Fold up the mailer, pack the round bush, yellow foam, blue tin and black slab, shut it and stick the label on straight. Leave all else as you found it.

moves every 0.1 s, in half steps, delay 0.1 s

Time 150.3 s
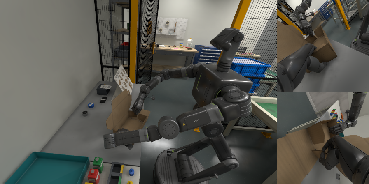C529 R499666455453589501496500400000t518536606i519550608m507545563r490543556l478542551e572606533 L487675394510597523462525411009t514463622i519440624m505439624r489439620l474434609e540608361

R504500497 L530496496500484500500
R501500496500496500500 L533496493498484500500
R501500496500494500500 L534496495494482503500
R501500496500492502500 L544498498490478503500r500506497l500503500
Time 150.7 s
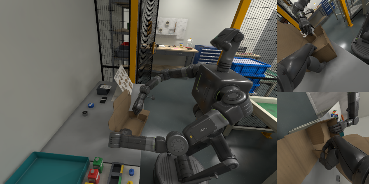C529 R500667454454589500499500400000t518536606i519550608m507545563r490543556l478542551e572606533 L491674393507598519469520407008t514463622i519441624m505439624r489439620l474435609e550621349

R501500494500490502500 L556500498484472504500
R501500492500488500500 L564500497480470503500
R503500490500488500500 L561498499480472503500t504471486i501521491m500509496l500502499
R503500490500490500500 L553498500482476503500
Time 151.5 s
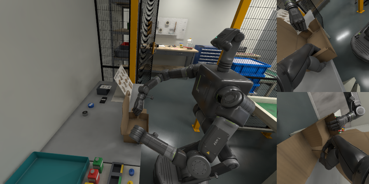C529 R500667451454589495511500401000t518536606i519550608m507545563r490543556l478542551e570606531 L508675392499600500496500400006t513463623i521443624m504441623r489441619l473438609e570633332

Li499519491
Li500518492
Li503515494l500502500
L500502500
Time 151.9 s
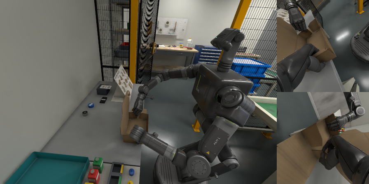C529 R500667451454589495511500401000t518536606i519550608m507545563r490543556l478542551e570606531 L508675392500600500496500400005t510462623i516443623m504441623r489441619l472439609e570633332

L500508500
L502514502t508468484i501518492l499502500
L502518502
L502520500
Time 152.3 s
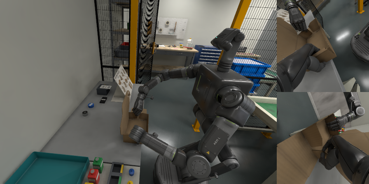C529 R500667451454589495511500401000t518536606i519550608m507545563r490543556l478542551e570606531 L507675392499600500496500400005t512462623i520443624m504441623r489440619l472440609e570633332

Lt508464480m500506498r499499501l500502500
L504520499
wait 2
L504508501t505476489i500512496m500504499r500501500l500501500
L504498501t501494498i500503499m500501500
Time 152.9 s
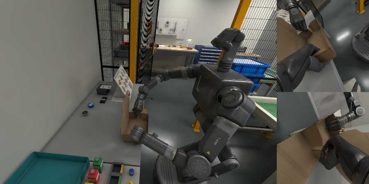C529 R500667451454589495511500401000t518536606i519550608m507545563r490543556l478542551e570606531 L507675392499600500496500400005t512462623i521443624m504441623r488439620l473440610e570633332

L504494501t500501500i500499500m500499500r500499500l500499500
Lt500501500r500498500l500499500
L502496498t500500499i500499499m500499499r500498500l500498500
Lt501500499i500499499m500498499r500497500l500497500
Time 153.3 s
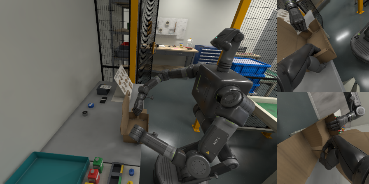C529 R500667452454589495511500401000t518536606i519550608m507545563r490543556l478542551e570606531 L508674392500600500496500400012t512466623i521440624m504439623r488437620l473438610e570633332

Lr500498500
hold
Lr500501500
Lt503501501i500497501m500496502r499502501
Lt503497500i500500501m500498502
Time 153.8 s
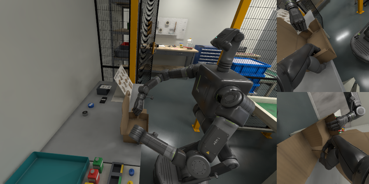C529 R500667452454589495511500401000t518536606i519550608m507545563r490543556l478542551e570606531 L508674392500600500496500400015t512466622i521437624m504436623r488436620l473436610e570633332

L500498500498500500500t504485496i500506499m500501501r500500501
L498502500494502501500t504472488i499515495m500507498r501504499
L498502500t505466482i499519492m500510496r501506498
L500500500502502500500t504472485m500507497
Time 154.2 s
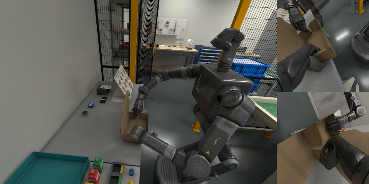C529 R500667451454589495511500401000t518536606i519550608m507545563r490543556l478542551e570606531 L507675391500600497495497400005t516458621i521439624m504437624r488437621l473436610e569633332

L500498498508500501500t504472484i500519492m500508497l499502499
L499498496510500501500t504471484i500520492l499503499
L501498496510500501500m500509497
L501498496510500499500l501502500
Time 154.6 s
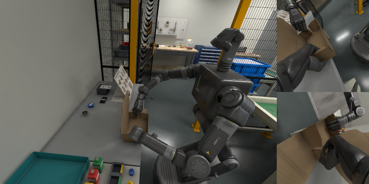C529 R500667452454589495511500401000t518536606i519550608m507545563r490543556l478542551e570606531 L507675391500600502494502400004t516457621i523440624m504438624r488437621l472437609e570633332

L501500494510500499500l501503500
L499500494510500501500
L499500496508498501500
hold
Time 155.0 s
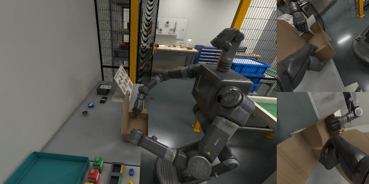C529 R500667452454589495511500401000t518536606i519550608m507545563r490543556l478542551e570606531 L507675391501600508494508401003t516457621i523440624m504438624r488437621l473437610e571633331

L502498498502498500500
hold
hold
L500496498510498501500
L501494496520498499500
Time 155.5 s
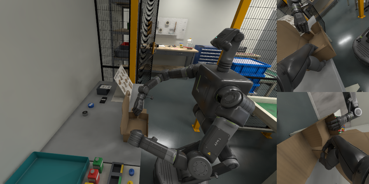C529 R500667452454589495511500401000t518536606i519550608m507545563r490543556l478542551e570606531 L507675391501600510494510401003t516457621i523440624m504439624r488437621l473436610e571634331

L501494494524498499500
L499492496520498499500
L498492498520496499500
L498492498520494499500
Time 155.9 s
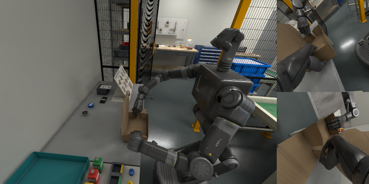C529 R500666451454588494511499401000t517537606i519550608m507545563r490543556l478542551e570606531 L507674390502598519492520402003t517459622i523442624m504441624r488439620l473436609e573634331

R504502501502500500500 L498496498518494499500
L498500498t501469483i497517492m501505497r500501500l501504499
L498504500
L498508500
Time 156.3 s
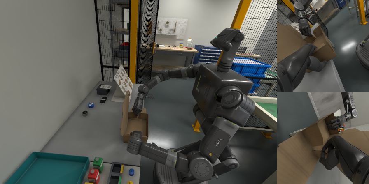C529 R499666451454588495511500401000t516537606i519551608m507545563r490543556l478542551e570606531 L507674390502597523491524403003t517460622i522442624m504441623r488440620l474435609e573635331

L498512500512492498500r500502500l500502500
L498516500
Ri503486491 L498516500512492498500
hold
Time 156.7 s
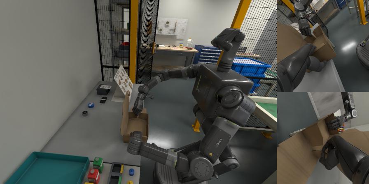C529 R500666451453588495511500401000t516537606i519551608m507545563r490543556l478542551e570606531 L507675390502597524491524403003t517460622i521442624m504441623r488440621l474433609e573635332

Lt504468482r500504499l499502500
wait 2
L498504502502492498500
L499496504492492499500
L499492506484492500500
L499488506482492501500
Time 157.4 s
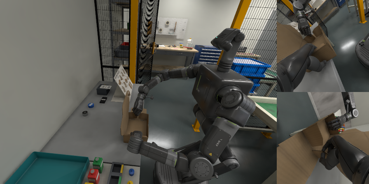C529 R500666451454589495511500401000t516537606i519550608m507545563r490543556l478542551e570606531 L507675390502598520491520402003t517459621i521441624m504440623r488440621l473433609e572634331

L501486506480494501500m500508497r501506498
L503488506480496501500
L503492504486498502500l500502500
L500496502494498501500
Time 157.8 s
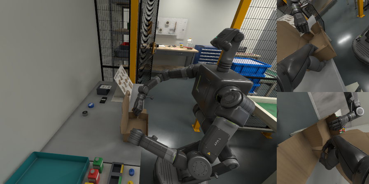C529 R500667452454589495511500401000t517537606i519550608m507545563r490543556l478542551e570606531 L507673391500600504494504400003t516459621i521441624m504440624r488439621l473435609e570632331

L502498500
Lr500506498l500502500
hold
hold
L502502500498498498500
